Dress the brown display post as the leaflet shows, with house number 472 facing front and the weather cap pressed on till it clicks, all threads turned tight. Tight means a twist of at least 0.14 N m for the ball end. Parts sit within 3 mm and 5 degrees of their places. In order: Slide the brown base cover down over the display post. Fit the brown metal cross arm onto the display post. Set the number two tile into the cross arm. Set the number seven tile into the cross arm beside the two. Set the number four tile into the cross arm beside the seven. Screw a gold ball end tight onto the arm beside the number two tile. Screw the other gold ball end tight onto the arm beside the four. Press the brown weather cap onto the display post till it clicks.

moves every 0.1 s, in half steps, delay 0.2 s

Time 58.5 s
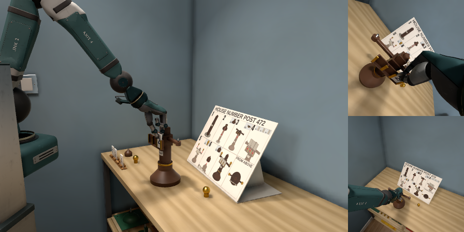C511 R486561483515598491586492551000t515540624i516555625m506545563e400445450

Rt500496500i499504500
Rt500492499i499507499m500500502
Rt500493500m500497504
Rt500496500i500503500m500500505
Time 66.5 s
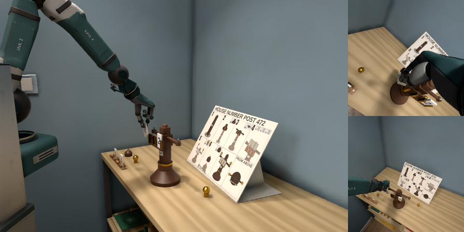C511 R469558513496600505586500551000t515539624i517554625m507544563e396445455

hold
R501502498
R501502498
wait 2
R502496492501502498500
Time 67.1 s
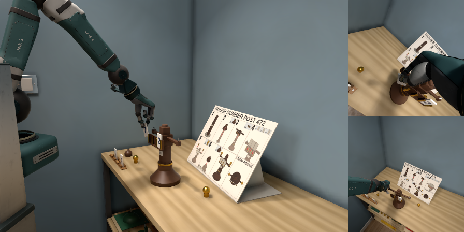C511 R469558512497600505586500551000t515539624i517554626m507544563e396445455

R505492485504506495500
R508488479507508495500
R510488478504508495500
R510490478502506496500
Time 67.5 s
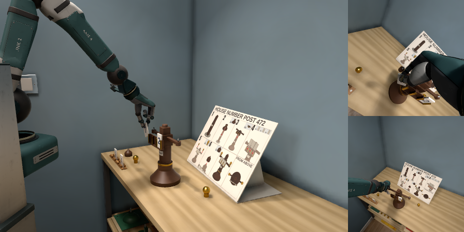C511 R470557511499600507587498549000t515539624i517554625m507544563e395445454

R512490479
R512490479497500496500t502508498m500501500
R511492481496500498500
hold
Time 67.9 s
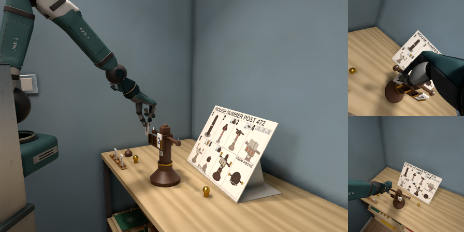C511 R472555506501600508589495546000t515539624i517554625m507544563e393444452

R503496495498500499500
R500486500
R500476500
R507476486496498498500
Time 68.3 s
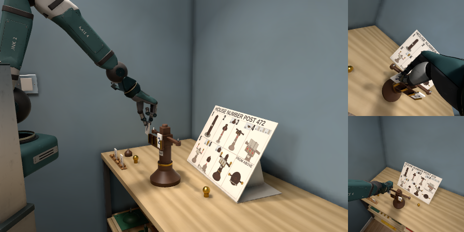C511 R473554505502600507589495546000t516539625i517554625m507545563e393444451

R518482467493498497500
R527492453490500493500
R530498448490500493500
R526504455489500495500
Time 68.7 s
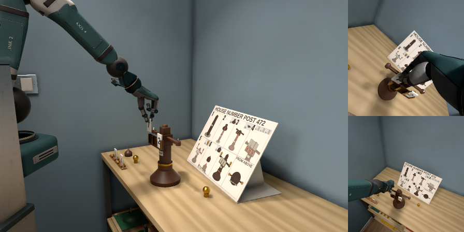C511 R476549500504600503588495547000t516539625i517554625m507545563e390443449

R517506468493500497500
R511506483
R504502491498500499500
hold
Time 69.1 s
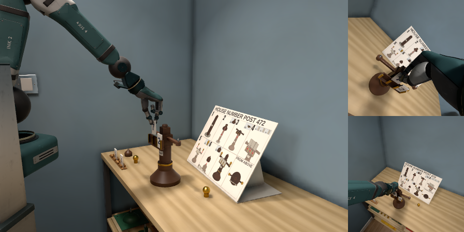C511 R480550492507600498588494548000t516539625i517554625m507545563e391443448

hold
R504502497498498499500
R505502494497496496500
R504504495
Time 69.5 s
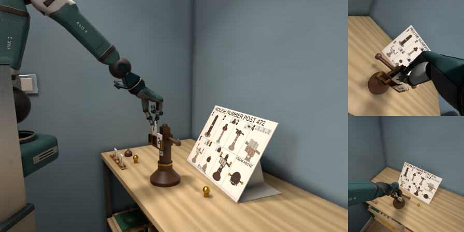C511 R481550492508600498588495548000t516539625i517554625m507545563e391443448

R501508498
R500510500
R500508500
R500504500500500500500
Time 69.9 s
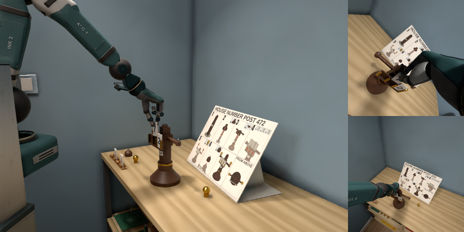C511 R481551491509600496587494549000t516539625i517554625m507545563e392443448

hold
R502500501
R504498502
R503500504
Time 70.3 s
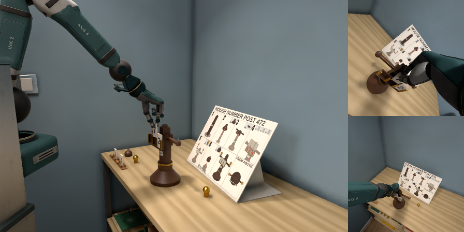C511 R481552491509600496587494549000t516539625i517554625m507545563e393443448

R497500505500498500500
R497500505
R497500505
R498502504
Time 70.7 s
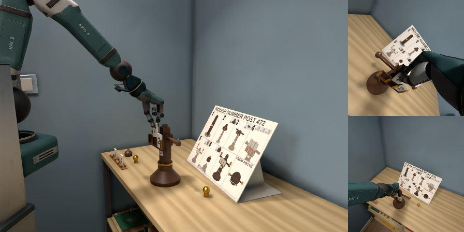C511 R481552492509600496587494550000t516539625i517554625m507545563e393443449

R497506501
R498508499
R501508498
hold
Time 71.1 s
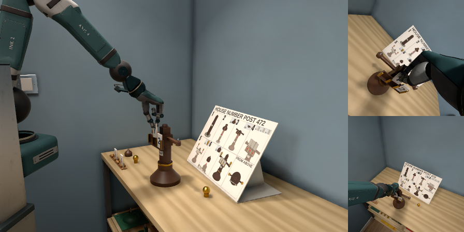C511 R481553492509600497586494550000t516539625i517554625m507545563e393444449

R500502500
hold
hold
hold
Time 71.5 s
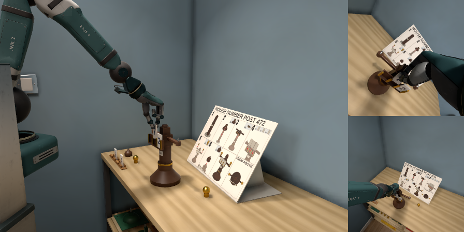C511 R481554492509600496586494550000t516539625i517554625m507545563e394444449

hold
hold
R499500502
hold
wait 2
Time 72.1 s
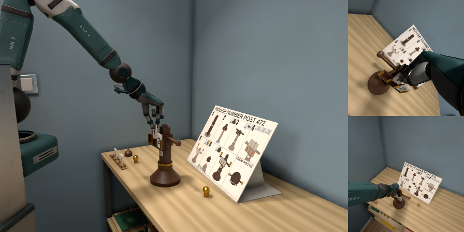C511 R481554492509600496586494550000t516539625i517554625m507545563e394444449

R502508496
R502516492499500497500
R502520492500500496500
R502520492t501509497i501493498
R502518496
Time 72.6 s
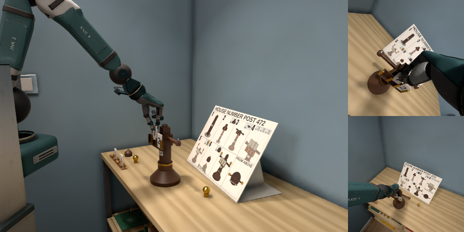C511 R481556492510599496586493550000t516539625i517554625m507545563e395444449

R501516498
hold
hold
hold
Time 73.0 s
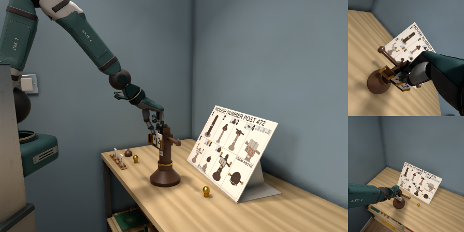C511 R482559491511599496586492550000t516539624i517555626m507545563e398445451

Rt500504499i500496499
Rt500501500i500499500
Rt500498500i500502500
Rt500496500i500504500
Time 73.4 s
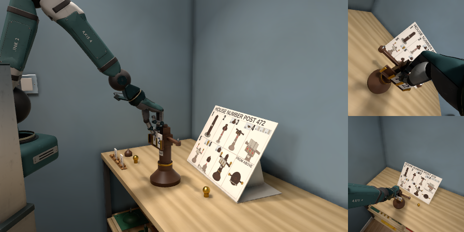C511 R481560491511599496586492550000t516539624i517555626m507545563e398445451

Rt500492499i499508499m500500502
Rt500494499m500501504
Rt500497500i499505500m500499504
Ri499506501m500498507
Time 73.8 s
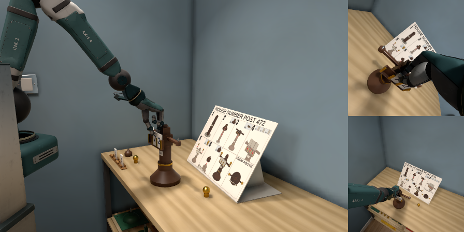C511 R482560491511599496586492550002t516535624i516558626m507545563e398445451

R504488502
R503464504t499500500i498506501m499501504
R483454521504500502500i498507501m499500502
R449466551513500506500i499502500m500500502
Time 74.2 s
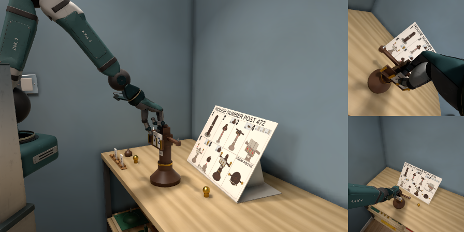C511 R481559490511599496586492550005t516531624i516559625m507543571e397444450

R425496573517498511500i500499500
R417532580518498513500i500498500m500500501
R419564581519500516500i500498500
R421582580519500516500
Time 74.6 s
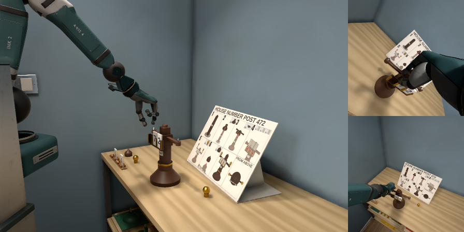C511 R473553499508600504586492550007t515532624i515564626m506544573e389443448

R425590577517500515500
R427594573517500515500
R428596572516502517500
R428596570515502516500
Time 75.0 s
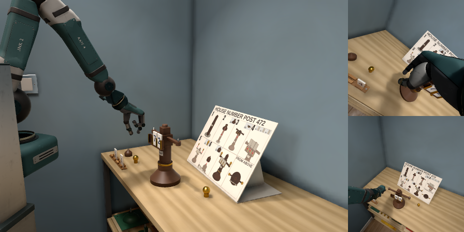C511 R457568515497599516587495549006t515531624i515563626m506544574e396445458

R442586556512500512500
R460572536507500508500
R478548518505500504500
hold
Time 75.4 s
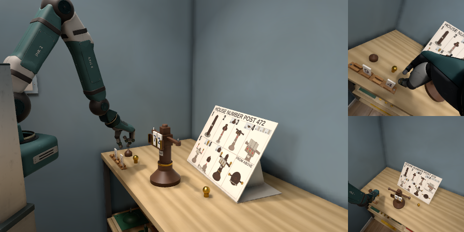C511 R443587529487596525588499548006t515531624i515563626m506544574e407455475

hold
hold
hold
R499512502
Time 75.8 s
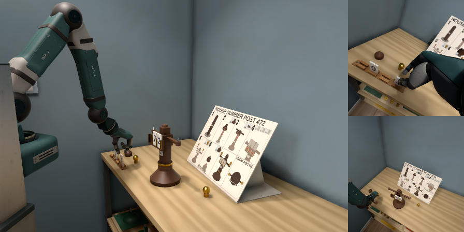C511 R441593531485595527588500548006t515531624i515563626m506544574e410459481

R501524503
R501528503
R501524503
R500514500
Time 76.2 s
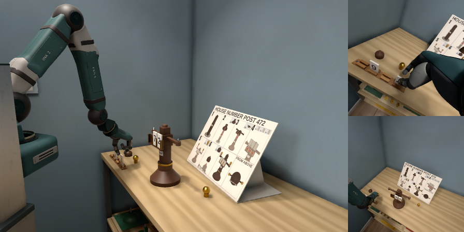C511 R440595531485595527588500548006t515531624i515563626m506544574e411461483

R500506500
hold
hold
Rt501504500i501494500
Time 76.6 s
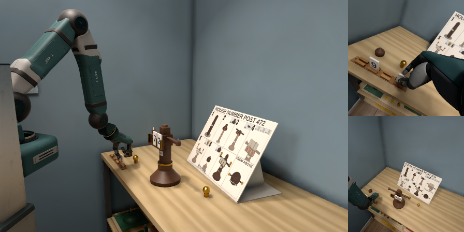C511 R441598531485595527588500548006t515531624i515563626m506544574e413463485

hold
Rt500504500i501494500
Rt500504500i501494500
Rt500504500i501494500
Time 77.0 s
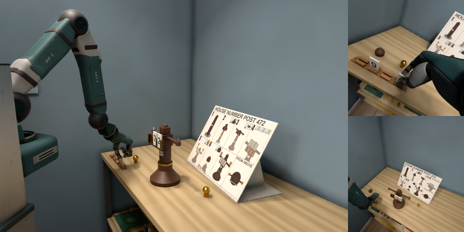C511 R441598531485595527588500548002t515534624i516558626m506544574e413463486

Rt500504500
Rt500502499i500496498
R500500500t501506498i501492497m500500498
Rt501508497i501492497m500500497
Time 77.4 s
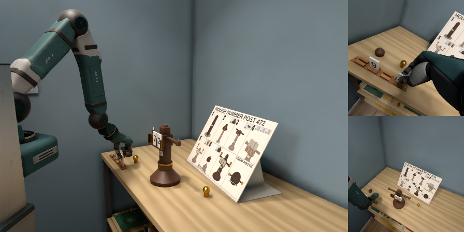C511 R441598531485595527588500548000t515537625i517554626m506544574e413463486

Rt501509497m500500497
Ri501492497m500500497
Rm500500497
Rm500500497
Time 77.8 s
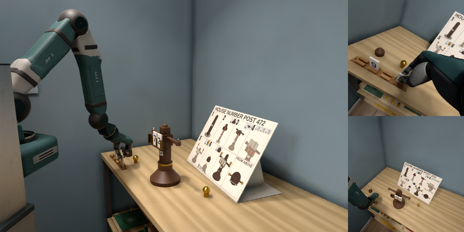C511 R441598531485595527588500548000t515538624i516553626m506544571e413463486

R500496500
R502480501t500507498m500500497
R506460496498500499500
R524438483493498497500m500500497
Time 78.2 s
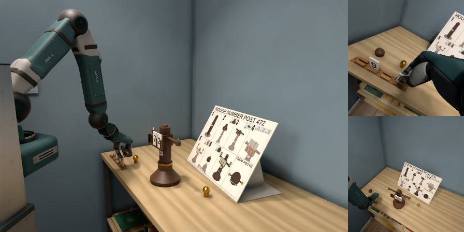C511 R441598531485595527588500548000t515538624i516553626m506544567e413463485

R545422471488498492500
R560412463486498491500m500501498
R565410458485496490500
R567408457483496489500
